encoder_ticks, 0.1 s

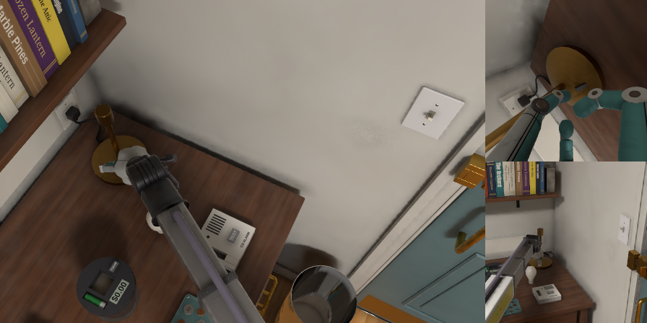R joints -59 147 159 0 -48 -136, 523 779 67, 35 58 -74, -87 -9 -48, 9, tips 0 0 147, 16 9 109, -16 10 108. Torso joints 529. Camera 84 285 1161, 46 18 -87, 44 -90 4
1381,147,159,2052,1505,504,9,0,0,147,16,9,109,-16,10,108,529

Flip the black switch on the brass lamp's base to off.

1379,162,174,2050,1454,507,10,0,0,147,16,9,109,-16,10,109,529
